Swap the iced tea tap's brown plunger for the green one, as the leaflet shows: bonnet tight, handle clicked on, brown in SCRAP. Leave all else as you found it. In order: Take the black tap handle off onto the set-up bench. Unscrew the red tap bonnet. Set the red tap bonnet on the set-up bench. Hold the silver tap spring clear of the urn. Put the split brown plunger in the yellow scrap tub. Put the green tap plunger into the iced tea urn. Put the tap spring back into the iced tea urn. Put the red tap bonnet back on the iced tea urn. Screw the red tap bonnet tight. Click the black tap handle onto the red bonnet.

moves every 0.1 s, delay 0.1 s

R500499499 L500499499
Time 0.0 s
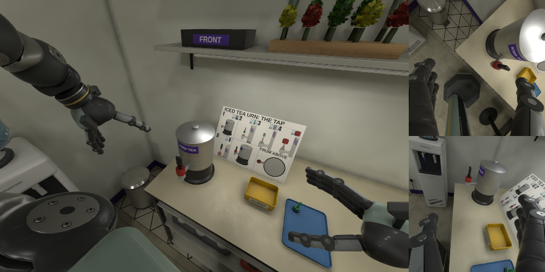C537 R562579293431534563556470577126t500425645i523574647m500574647r477574647e634598191 L442567339518593532594474523126t500576645i523426647m500426647r477426647e381518262 E534537

R500498499 L500498499
R499493499e500494500 L500493499e500494500
R499487499e500487500 L499487499e500487500
R500481499e500482500 L499481498e500482500
R500477498e501479501 L499476498e501479500
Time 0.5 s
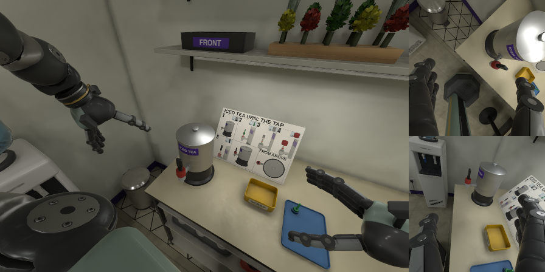C537 R562579293430534563556470577126t500425645i523574647m500574647r477574647e634599191 L442567339518593532594474523126t500576645i523426647m500426647r477426647e381519262 E534537

R500475498e501478502 L500475499e501478500
R500476499e501478502 L500476499e501478500
R499479499e500480501 L500480499e500480500
R499481499e499481500 L499481499e500481500
R499480499e500481500 L499479499e500480500
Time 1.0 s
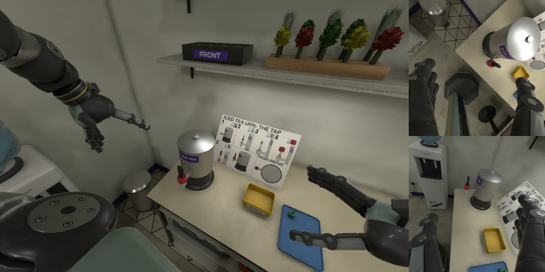C537 R562577293431534563556470577126t500425645i523574647m500574647r477574647e634597192 L442565339518593532594474523126t500576645i523426647m500426647r477426647e382517262 E534537

R500480499e500481500 L499480499e500480500
R500480499e500481500 L500480498e500481501
R500481499e499481499 L500481498e499481501
R500479499e499479499 L500479499e500479500
R499478498e500479500 L500478499e500478500
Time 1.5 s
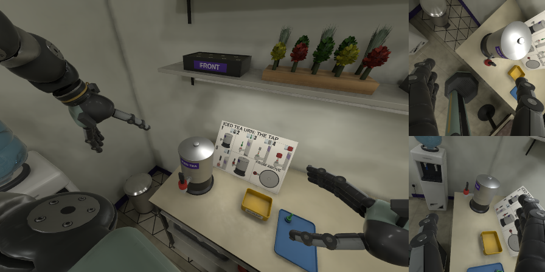C537 R562578293430534563556470577126t500425645i523574647m500574647r477574647e634598192 L442566339518593532594474523126t500576645i523426647m500426647r477426647e382519262 E534537

R499478498e500479500 L499478499e500479500
R500478499e500479500 L499479499e500479500
R500479499e500479500 L500479499e500479500
R500481499e499481499 L500481499e499481501
R499485499e498483497 L500485498e498483501
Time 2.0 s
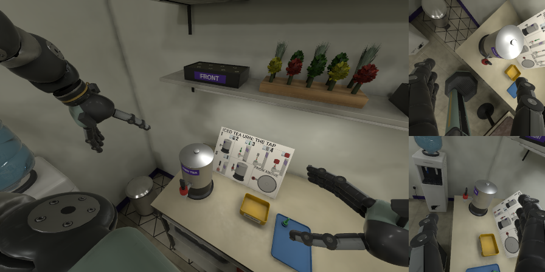C537 R562578293431534563556470577126t500425645i523574647m500574647r477574647e634598192 L442565339518593532594474523126t500576645i523426647m500426647r477426647e382518262 E534537

R499491499e498489497 L499490498e498489501
Le499496501
L500499499
hold
hold
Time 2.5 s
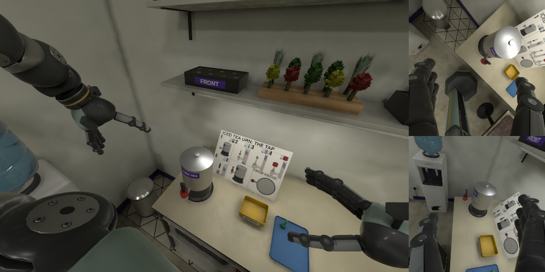C537 R562580293430534563556470577126t500425645i523574647m500574647r477574647e633598191 L442568339518593532594474523126t500576645i523426647m500426647r477426647e381518263 E534537

hold
B499501502
B497504510
B492510523
B487516536
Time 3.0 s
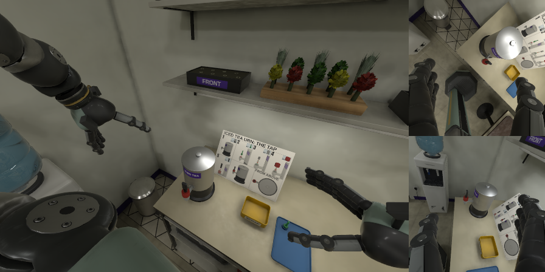C537 R562580293430534563556470577126t500425645i523574647m500574647r477574647e632598191 L442567339518593532594474523126t500576645i523426647m500426647r477426647e379518262 E534537

B482520548
B479524558
B476527566
B474530571
B472531575
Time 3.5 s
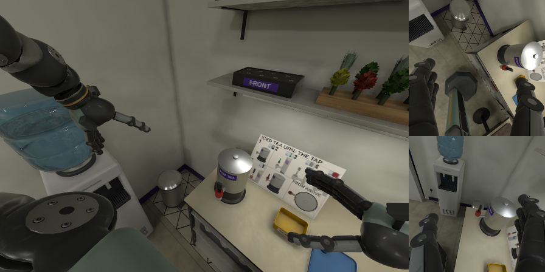C537 R562580293430534563555470577126t500425645i523574647m500574647r477574647e635598186 L442567339518593532594474523126t500576645i523426647m500426647r477426647e384519265 E534537

B473530574
B474529573
B475528568
B478525560
B482521551
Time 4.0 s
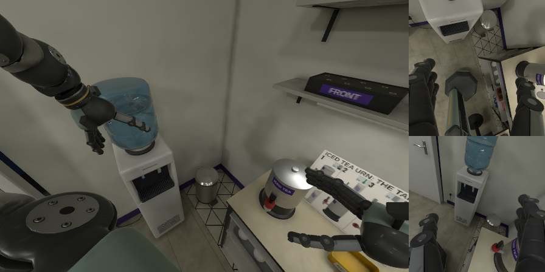C537 R562580293431534563555470578126t500425645i523574647m500574647r477574647e635598187 L442567339518593532594474523126t500576645i523426647m500426647r477426647e385518265 E534537

B486516539
R504500498 B490511527
B496505513
hold
hold
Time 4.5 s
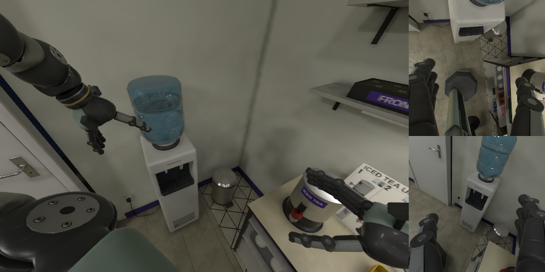C537 R563579293431534563555470577126t500425645i523574647m500574647r477574647e635598190 L443567339519593532594474523126t500576645i523426647m500426647r477426647e383518263 E534537

hold
hold
hold
hold
hold
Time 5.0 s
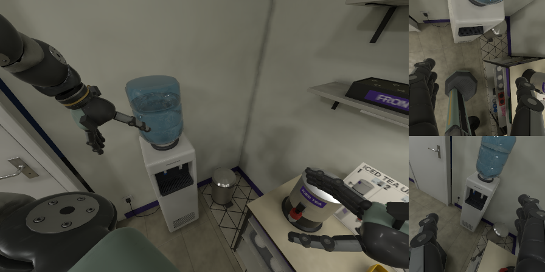C537 R562580293430534563555470577126t500425645i523574647m500574647r477574647e634598190 L442567339518593532594474523126t500576645i523426647m500426647r477426647e381518262 E534537

hold
hold
E489502
E465506
E432511
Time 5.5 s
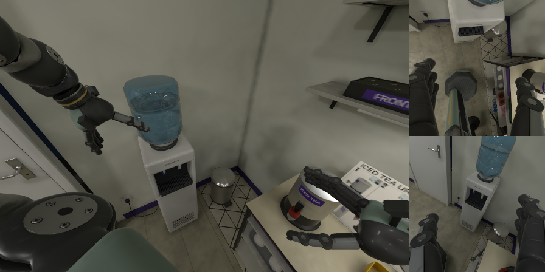C538 R561580294429534562554470579126t500425645i523574647m500574647r477574647e634598193 L440567338517593532593474525126t500576645i523426647m500426647r477426647e380518260 E533537

E400517
E375521
E362523
E363522
E378520
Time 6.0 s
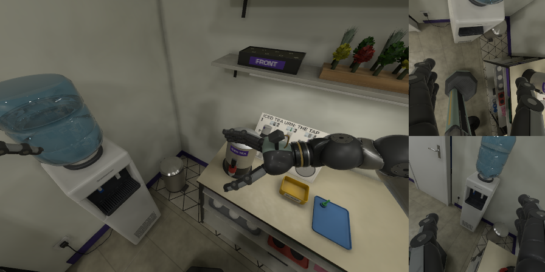C544 R509577316406534505494470595126t500425645i523574647m500574647r477574647e629596281 L387565276494593536558474577126t500576645i523426647m500426647r477426647e389516178 E495544

E406516
E442510
hold
hold
hold
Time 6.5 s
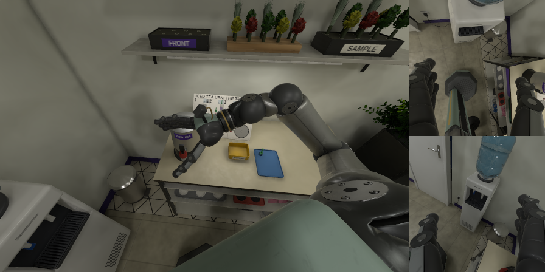C547 R482576313410534474463470588126t500425645i523574647m500574647r477574647e606595319 L379564236483593532530474592126t500576645i523426647m500426647r477426647e412515143 E476547

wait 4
Li500496498r500496498
Li500487494r500487494
Li500482490r500482490
Li500477485r500477485
Li500484489r500484489
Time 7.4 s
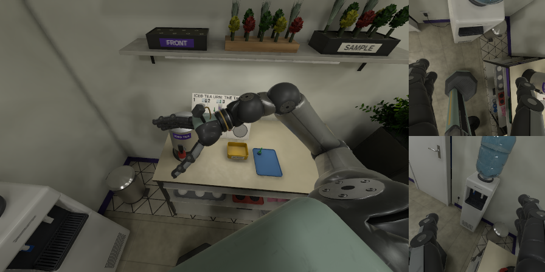C547 R481576313410534474463470588126t500425645i523574647m500574647r477574647e606595320 L379564235482593532530474592126t500576645i523415642m500426647r477415642e413515143 E475547

Li500488491r500488491
Li500495496r500495496
hold
hold
Le493505501
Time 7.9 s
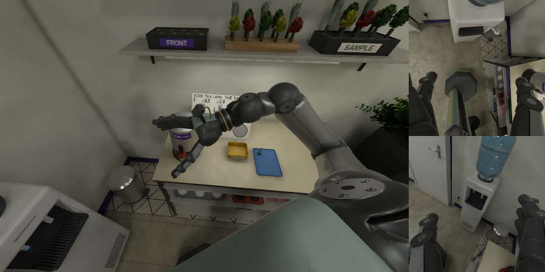C547 R481576313410534474463470588126t500425645i523574647m500574647r477574647e606595320 L379564235482593532530474592126t500576645i523398629m500426647r477398629e413515143 E475547

Le486511502
Le482514503
R500492502t500503500i500497500m500497500r500497500 L501501503501497498500t500497500m500503500
R500476508t500506500i500494500m500494500r500494500 L503504513504489495500t500494500m500507500e496497504
R500464514t500509500i500491500m500491500r500491500 L505508525508480490500t500491500m500509500e500490506
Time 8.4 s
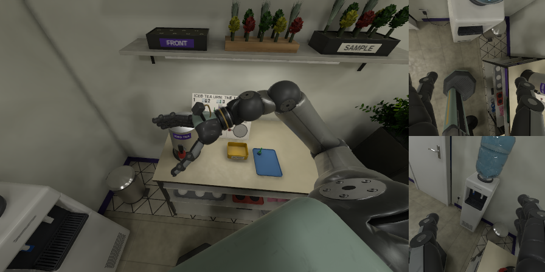C547 R481574314410534474463470588126t500426645i523572647m500572647r477572647e606594321 L380565236483593533525472593126t500574645i523398629m500428647r477398629e407520144 E475547

R500460516t500510500i500490500m500490500r500490500 L508512536512471484500t500489500m500510500e487497511
R500467513t500510500i500490500m500490500r500490500 L509515543513466480500t500490500m500510500
R499483505t500508499i500489499m500489499r500489499 L509516545513465478500t500492500m500511500
Rt500506499i500489499m500489499r500489499 L508516545513464477500t500494500m500511500
R501499498t500506500i500489500m500489500r500489500 L509515544512465476500t500494500m500511500
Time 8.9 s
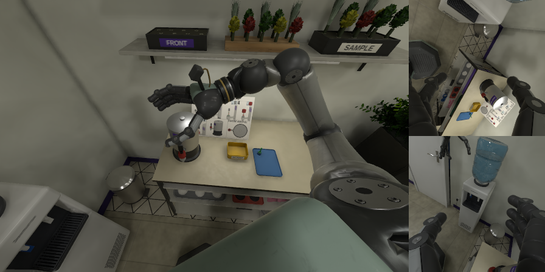C547 R481559320410535474463470588098t500440645i523556647m500556647r477556647e600585330 L383572258492589544461456581098t500560646i523398629m500444647r477398629e396520151 E475547

Rt500507500i500490500m500490500r500490500 L511515545511466475500t500494499m500511500
Rt500508499i500489500m500489500r500489500 L510515545510466474500t500493499m500511500e464529533
Rt500509500i500489500m500489500r500489500 L509515546510467473500t500492499m500511500e465537536
Rt500509500i500488500m500488500r500488500 L509515546509468472500t500491500m500512500
Rt500510500i500495500m500495500r500495500 L509515544508468471500t500491500m500512500
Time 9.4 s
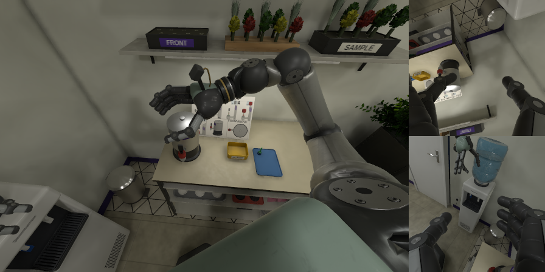C547 R481559320410534474463470588073t500449645i523540646m500540646r477540646e599585330 L388581284501581558407480530073t500551645i523398629m500460647r477398629e377534168 E475547

Rt500510500i500495500m500495500r500495500 L508515541507470471500t500491500m500506500e476560545
Rt500510500i500496500m500496500r500496500 L508514541506472471500t500491500m500505500e483557545
Rt500510500 L509514543505473470500t500491500m500504500
Rt500504500 L510514545505473468500t500490500
Rt500501500i500499500m500499500r500499500 L510516544504473466500t500489500
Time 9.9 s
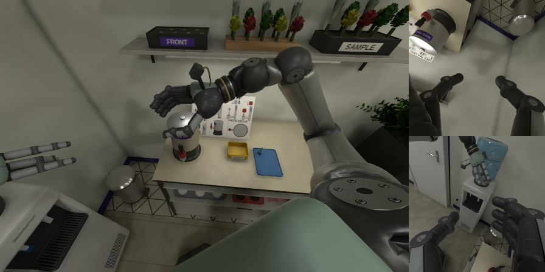C547 R481558319410534474463470588052t500462645i523532647m500532647r477532647e600585330 L392588308510571570409535477051t500539645i523398629m500471647r477398629e366562191 E475547

Rt500502500 L510516545503473465500t500495499i500501501m500509498r500501501
Rt500505499i500498500m500498500r500498500 L510516545503475465500t500499500i500499500m500501500r500499500
Rt500515497i500493499m500493499r500493499 L509516545502476464500t500498500m500499500
Rt500502500i500499500m500499500r500499500 L508516544501477463500t500497500
Rt500499500i500501500m500501500r500501500 L509516545501478462500
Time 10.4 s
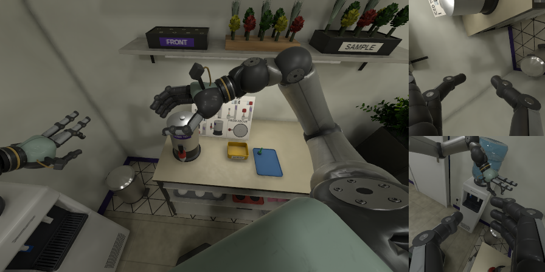C547 R481558319410534474463470588039t500471644i523528646m500528646r477528646e600585330 L397598336519557580478582447041t500532645i523398630m500473647r477398630e370587212 E475547

Rt500496501 L509516544500479462500
Ri500502500m500502500r500502500 L510516542500480462500
L514515537499481462500
L521515528498483465500
L532514515495484475500
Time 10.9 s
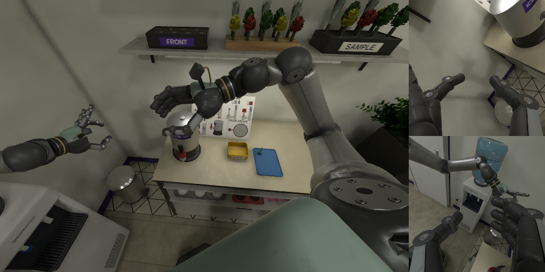C547 R481558319410534474463470588046t500467645i523531646m500531646r477531646e600585329 L404607358525543587553569451040t500530645i523399630m500473647r477399630e382605227 E475547

L542513503493486483500
L549510495492486486500
L551511491492486487500
L552511491493486487500e533523514
L552512492493486487500e540525516
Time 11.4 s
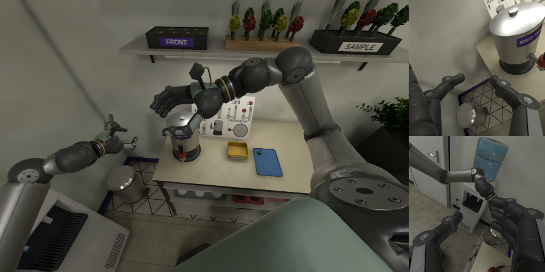C547 R481558319410534474463470588046t500467645i523531646m500531646r477531646e599585329 L426614357516549586579545459039t500530645i523399630m500473647r477399630e391614232 E475547

L553512491493485486500
L552512491494485487500
L551511491494485487500
L551511492495484487500
L553511491496484487500
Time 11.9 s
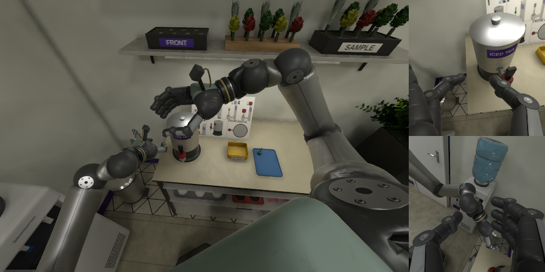C547 R481559319410534474463470588046t500467645i523531646m500531646r477531646e599585329 L455622354506556582597518481039t500530645i523399630m500473647r477399630e413627239 E475547

L548511491496485489500
L537510492497488491500
L525507495498491493500
L512503496
hold
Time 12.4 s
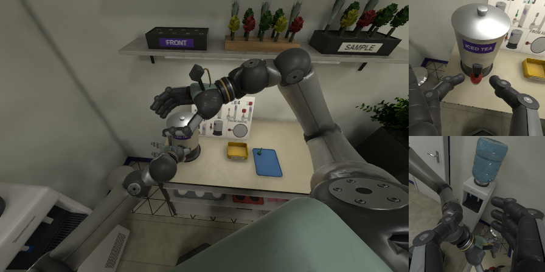C547 R481559319410534474463470588046t500467645i523531646m500531646r477531646e599585329 L475627351497561579600500503039t500530645i523399630m500473647r477399630e413623249 E475547

hold
hold
hold
hold
R499499498
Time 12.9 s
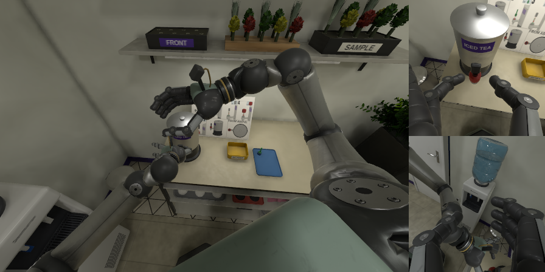C547 R481559319410534474463470588046t500467645i523531646m500531646r477531646e599585329 L475627351498561579600500503039t500530645i523399630m500473647r477399630e413623249 E475547

L499499498
hold
hold
hold
L499515511e496497503
L498529522500501500500e494493507
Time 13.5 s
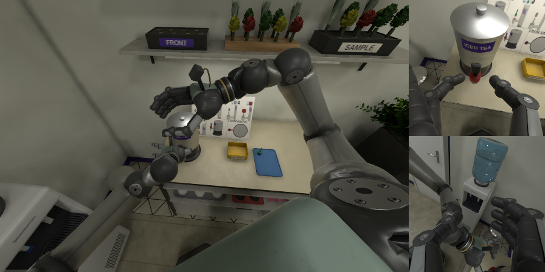C547 R481559319410534474463470588046t500467645i523531646m500531646r477531646e599585329 L475627351498561579600500503039t500530645i523399630m500473647r477399630e413623249 E475547

L497530523e495493508
L498522519e501497505
L500519515501501499500e507503502
L501515512
L500509506
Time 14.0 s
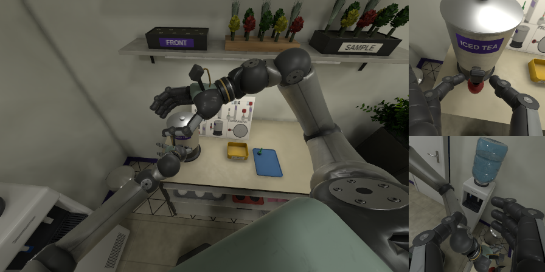C547 R481559319410534474463470588046t500467645i523531646m500531646r477531646e599585329 L474641362499561580600500501039t500530645i523399630m500473647r477399630e413621252 E475547

L499502502
hold
hold
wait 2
Lt500497500m500503500
Lt500493500m500507500
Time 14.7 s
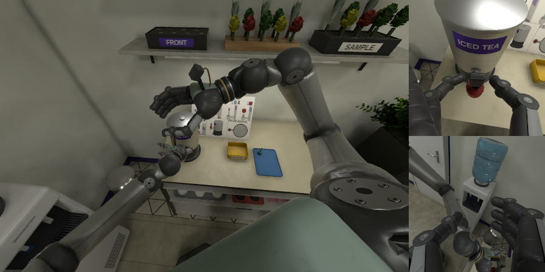C547 R481559319410534474463470588046t500467645i523531646m500531646r477531646e599585329 L474643364499560580600500501039t500530645i523399630m500473647r477399630e413621253 E475547

Lt500490500m500510500
Lt500494500m500504500
Lt500492498i500500499m500512496r500500499
Lt500484494i500503502m500525489r500503502
Lt500475488i500505504m500538479r500505504
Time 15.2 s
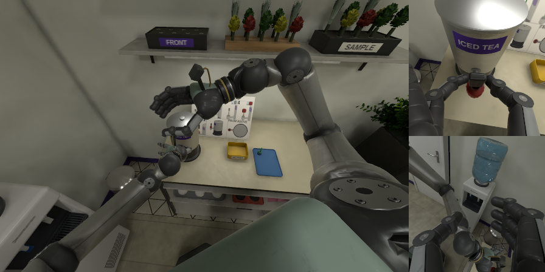C547 R481559319410534474463470588046t500467645i523531646m500531646r477531646e599585329 L474643364499560580600500501021t500521644i523402633m500482646r477402633e413621253 E475547

Lt500474487i500505504m500538477r500505504
Lt500473487i500504503m500539477r500504503
Li500503502r500503502
L500498497500500500500i500502501r500502501
Li500501500r500501500
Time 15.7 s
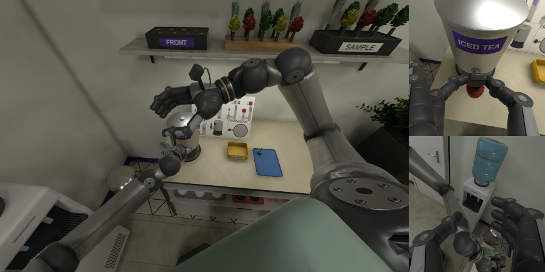C547 R481559319410534474463470588046t500467645i523531646m500531646r477531646e599585329 L474643364499560580600500501019t500519644i523411640m500482645r477411640e413620253 E475547

L500500498
L500498499
L499493499
L499486499
L500481498
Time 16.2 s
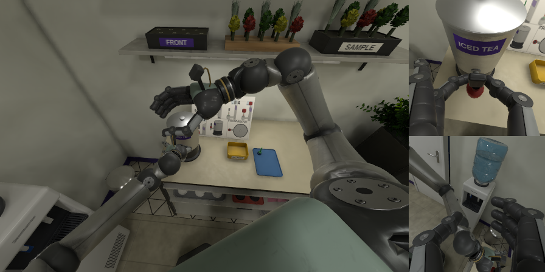C547 R481559319410534474463470588046t500467645i523531646m500531646r477531646e599585329 L474641364499560580600500501019t500519644i523416643m500482645r477416643e414621253 E475547

L499479497
L495480496
L485488492e499505490
L470500484e489508475
L465514483500503500500e485510466
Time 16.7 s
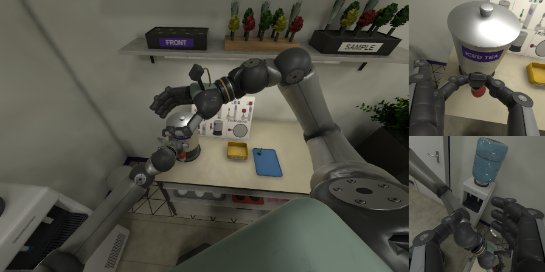C547 R481559319410534474463470588046t500467645i523531646m500531646r477531646e599585329 L469633362499560580600500501019t500519644i523416643m500482645r477416643e416623250 E475547

L471528490500507500500e487507469
L477538498500510500500e486502476
L479544502500511500500e485499482
L480547503500511500500e486498486
L479546502500511500500e488497490
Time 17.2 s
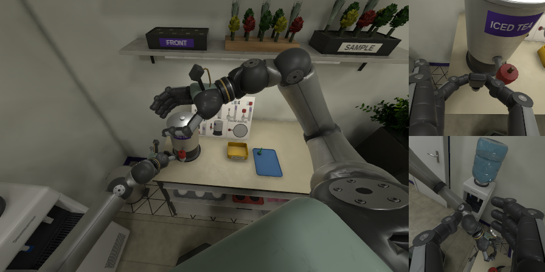C547 R481559319410534474463470588046t500467645i523531646m500531646r477531646e599585329 L456652359511561579599500486019t500519644i523416643m500482645r477416643e408626236 E475547

L480546501500511499500e491496494
L481543501501511499500e493496499
L486539500501508500500e498498502
L492537499500504500500
L498530499
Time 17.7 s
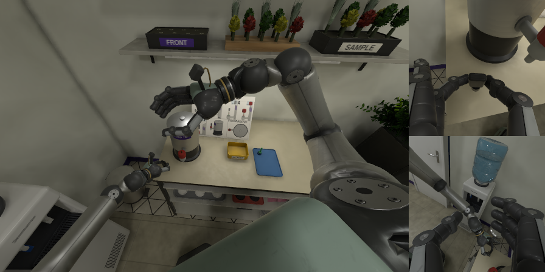C547 R481559319410534474463470588046t500467645i523531646m500531646r477531646e599585329 L447675360525560576595500469019t500519644i523416643m500482645r477416643e404624233 E475547

L499521499
L500512499
hold
hold
hold
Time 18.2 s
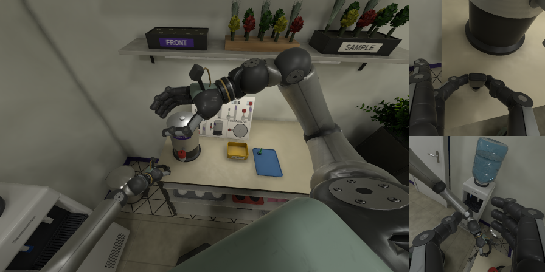C547 R481559319410534474463470588046t500467645i523531646m500531646r477531646e599585329 L446684360525560576595500468019t500519644i523416643m500482645r477416643e407626233 E475547

L500500499
L500502499
L500503499
L500504499
L500504499
L500504498
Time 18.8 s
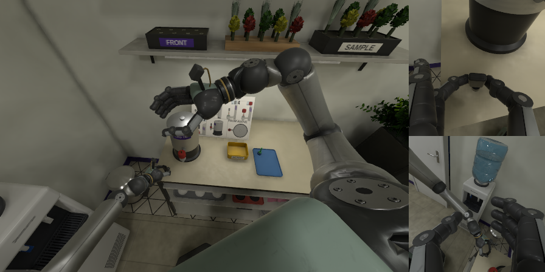C547 R481559319410534474463470588046t500467645i523531646m500531646r477531646e599585329 L446686360525560576595500468019t500519644i523416643m500482645r477416643e407626233 E475547

L500504498
L500499499
hold
hold
hold
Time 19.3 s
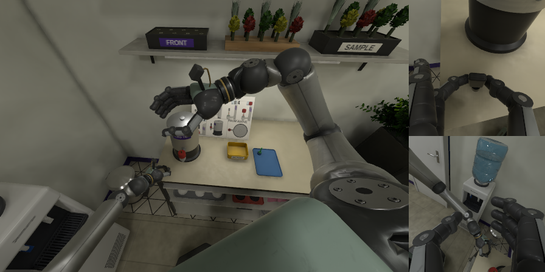C547 R481559319410534474463470588046t500467645i523531646m500531646r477531646e599585329 L446686361525560576595500468019t500519644i523416643m500482645r477416643e408627234 E475547

hold
hold
Lt500480492i500496498m500531485r500496498
Lt500493498i500499499m500511496r500499499
Lt500501500i500501500m500500501r500501500
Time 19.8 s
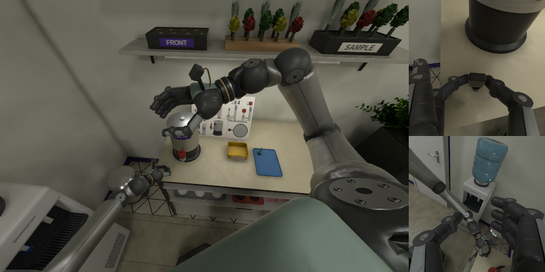C547 R481559319410534474463470588046t500467645i523531646m500531646r477531646e599585329 L446686361525560576595500468019t500519644i523415642m500482646r477415642e408627233 E475547

Li500501501m500499500r500501501
Lt500501500
Lm500500499
Lt500503500i500498499m500497500r500498499
Lt500506500i500492495m500494500r500492495
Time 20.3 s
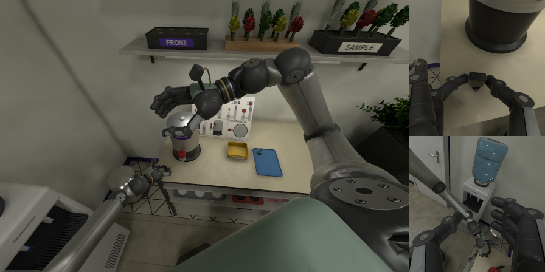C547 R481559319410534474463470588046t500467645i523531646m500531646r477531646e599585329 L446686361525560576595500468024t500522644i523415643m500480646r477415643e408627233 E475547

L500499498t500507500i500491494m500494500r500491494
Lt500504500i500488491m500496500r500488491
R500501499 L499497498
R499507502502500497500 L497489493t500500501i500496496r500496496
R498516506504501493500 L495480487i500496497r500496497
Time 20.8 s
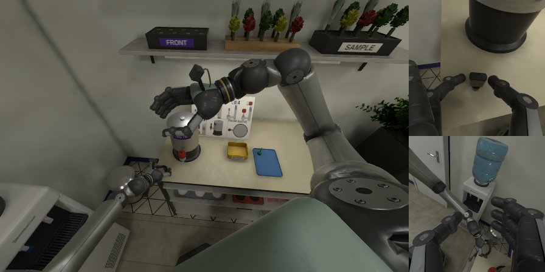C547 R481560319410535474463470588046t500467645i523531646m500531646r477531646e599585329 L446685360525560576595500468036t500528644i523404635m500474646r477404635e408627233 E475547

R497526510507501489500e497483508 L494476485i500493494r500496497
R497534514509501485500e498476510 L491477487
R497537517510501484500e498471511 L481480495498497501500i500496496r500496496
R496538517509501484500e494470512 L472485503496494501500i500498498r500496496
R497538517509501484500e491470512 L480491504497495501500r500497497
